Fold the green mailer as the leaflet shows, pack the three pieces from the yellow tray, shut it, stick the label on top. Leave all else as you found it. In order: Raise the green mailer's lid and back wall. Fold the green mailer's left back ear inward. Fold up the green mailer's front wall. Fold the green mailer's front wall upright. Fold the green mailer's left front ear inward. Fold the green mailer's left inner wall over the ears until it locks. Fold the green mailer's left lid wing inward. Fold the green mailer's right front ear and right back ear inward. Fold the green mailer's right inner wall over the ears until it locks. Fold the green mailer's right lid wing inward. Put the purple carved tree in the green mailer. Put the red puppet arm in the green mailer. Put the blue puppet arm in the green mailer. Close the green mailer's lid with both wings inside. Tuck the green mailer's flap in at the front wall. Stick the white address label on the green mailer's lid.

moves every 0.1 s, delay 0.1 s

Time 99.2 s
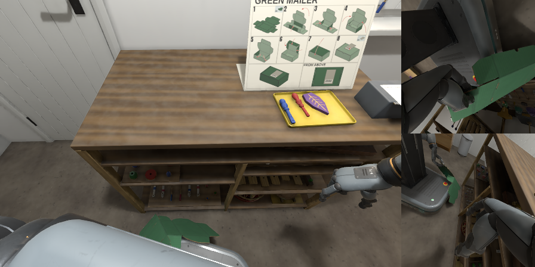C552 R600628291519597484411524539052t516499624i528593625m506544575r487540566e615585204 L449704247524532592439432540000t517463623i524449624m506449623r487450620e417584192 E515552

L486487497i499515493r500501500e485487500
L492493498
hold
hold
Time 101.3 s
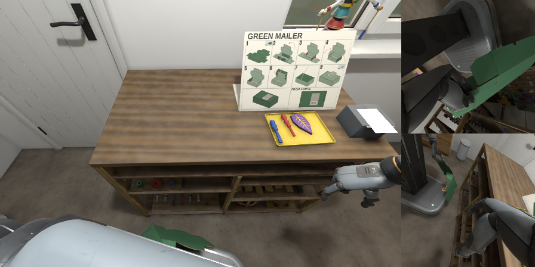C552 R600626291519597484411524539052t516499624i528593625m506544575r487540566e615584204 L445698246524532592439432540000t517463623i524449624m506449623r487450620e412578192 E515552

R500479500e500479500 L500478500e500479500
R499480500e500479500 L500479500e500480500
R500480500e500479500 L500480500e501481500
R500480500e500480500 L500480500e501481500
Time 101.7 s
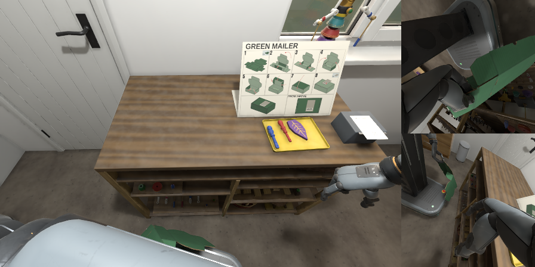C552 R600626291519597484411524539052t516499624i528593625m506544575r487540566e615584204 L445698246524532592439432540000t517463623i524449624m506449623r487450620e412578192 E515552

R500481500e500481500 L500482500e501482501
R500486500e499482499 L500486500e501486502
R500492500e499487499 L500491500e501491502
L500497500e501497501
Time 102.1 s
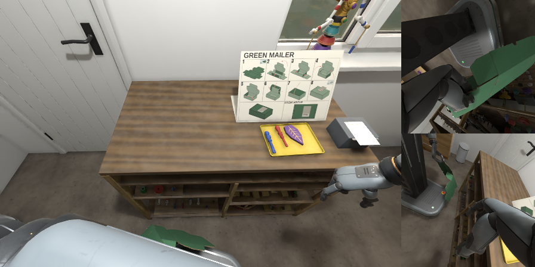C552 R600627291519597484411524539052t516499624i528593625m506544575r487540566e615585204 L445700246524532592439432540000t517463623i524449624m506449623r487450620e412580192 E515552

hold
hold
hold
hold
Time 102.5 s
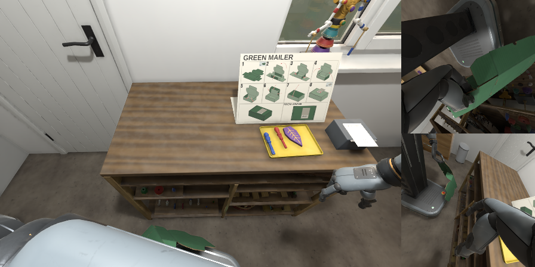C552 R600628291519597484411524539052t516499624i528593625m506544575r487540566e614585204 L445700246524532592439432540000t517463623i524449624m506449623r487450620e412581193 E515552

R500498500 L500498500
R500494500e500495500 L500494500e500495500
R500490500e500490500 L500489500e500490500
R500486500e500486500 L500486500e501486500
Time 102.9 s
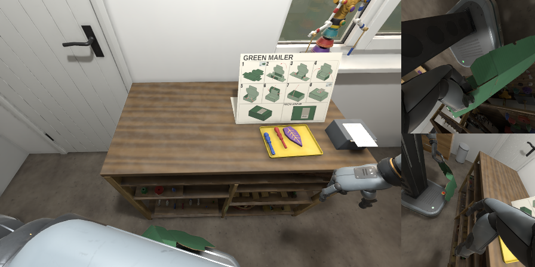C552 R600627291519597484411524539052t516499624i528593625m506544575r487540566e615584204 L445700246524532592439432540000t517463623i524449624m506449623r487450620e412580193 E515552

R500482500e500482500 L500482500e501483500
R500477500e500479500 L500478500e500478500
R500474500e501477500 L500474500e499475499
R500474500e501478500 L500474500e499475498
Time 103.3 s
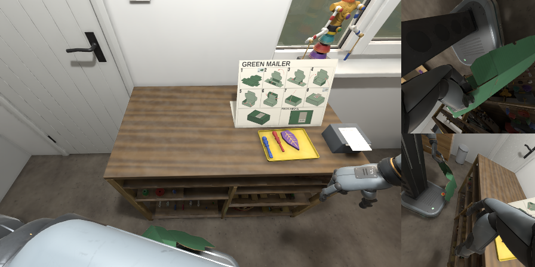C552 R600627291519597484411524539052t516499624i528593625m506544575r487540566e615584204 L445699246524532592439432540000t517463623i524449624m506449623r487450620e412578192 E515552

R500478500e500479500 L500478500e500478499
R500480500e500480500 L500480500e501480500
R500480500e500480500 L500479500e501480500
R500479500e500479500 L500479500e500479500
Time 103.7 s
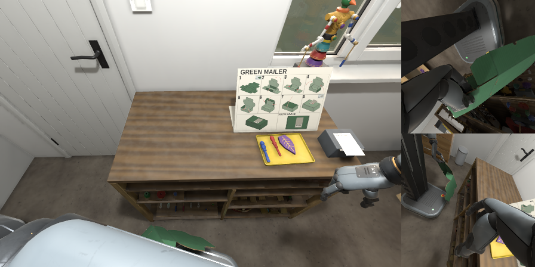C552 R600626291519597484411524539052t516499624i528593625m506544575r487540566e615585204 L445699246524532592439432540000t517463623i524449624m506449623r487450620e412579192 E515552

R500478500e500479500 L500478500t502478491m500504498e500479500
R500480500e500479500 L500480500e501480500
R499480500e500479500 L500480500e501480500
R500478500e500479500 L500478500e500479500
